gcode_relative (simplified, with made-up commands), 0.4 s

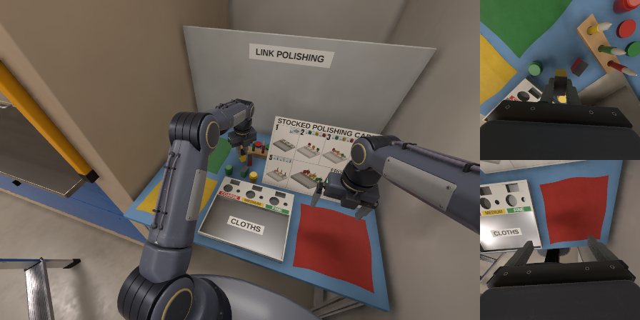R 400 -141 223, 0 0 -100, 0 -100 0, 110. L 637 217 107, 0 0 -100, 69 -72 0, 21. Base. Camera 49 26 718, 65 22 -73, 32 -95 0

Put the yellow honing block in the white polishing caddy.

T2 G91 G1 X-30.4 Y-29.1 Z1.8 A0.0 B0.2 C13.5 S0.0
